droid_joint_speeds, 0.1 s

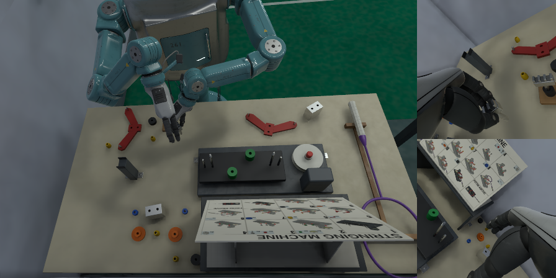R joints 84 18 -43 103 41 -116 51, 556 -111 318, 0 0 -100, 100 0 0, 96, tips 15 -12 123, 21 106 124, 4 106 125. L joints 87 10 -86 97 62 -59 25, 456 -112 133, 0 -1 -100, -42 91 -1, 11, tips 15 -33 124, 24 -59 126, 7 -60 125. Torso joints 248. Base. Camera 998 -41 972, -48 3 -88, 23 97 -9

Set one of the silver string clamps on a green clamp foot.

[0.00, 0.00, 0.00, 0.02, 0.00, -0.01, 0.01, 0.00, 0.000, 0.000, 0.000, 0.000, 0.000, 0.000, 0.000, 0.000, 0.000, 0.00, 0.00, 0.00, 0.01, -0.01, -0.01, 0.01, 1.00, 0.000, 0.000, 0.000, 0.000, 0.000, 0.000, 0.000, 0.000, 0.000, 0.000, 0.021, -0.153, 0.22]
